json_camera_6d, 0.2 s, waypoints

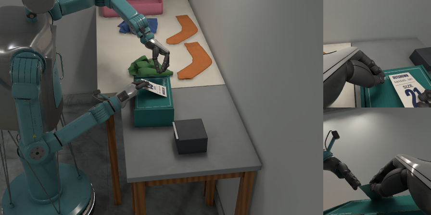R -78 -98 1759, 59 -34 73, 60 -42 -68, 0, tips 14 42 123, 21 50 126, 4 60 124. L -8 -161 1821, -6 99 -14, -96 -10 -26, 0, tips 14 -42 125, 21 -51 126, 4 -52 125. Base. Camera 1119, 0 -80 -60
{"right": {"position": [-0.078, -0.098, 1.759], "rotation": [-0.539, -0.841, 0.049, 0.597, -0.423, -0.682], "gripper": 0.000, "thumb": [0.014, 0.042, 0.123], "index": [0.021, 0.050, 0.126], "middle": [0.004, 0.060, 0.124]}, "left": {"position": [-0.008, -0.161, 1.821], "rotation": [0.275, -0.118, -0.954, -0.959, -0.098, -0.264], "gripper": 0.000, "thumb": [0.014, -0.042, 0.125], "index": [0.021, -0.051, 0.126], "middle": [0.004, -0.052, 0.125]}, "base": [0.000, 0.000, 0.000]}

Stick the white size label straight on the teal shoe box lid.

{"right": {"position": [-0.082, -0.085, 1.767], "rotation": [-0.539, -0.841, 0.048, 0.599, -0.423, -0.680], "gripper": 0.000, "thumb": [0.021, 0.050, 0.121], "index": [0.021, 0.041, 0.122], "middle": [0.003, 0.059, 0.124]}, "left": {"position": [-0.008, -0.160, 1.821], "rotation": [0.275, -0.118, -0.954, -0.959, -0.098, -0.265], "gripper": 0.000, "thumb": [0.016, -0.045, 0.124], "index": [0.021, -0.047, 0.124], "middle": [0.004, -0.052, 0.125]}, "base": [0.000, 0.000, 0.000]}
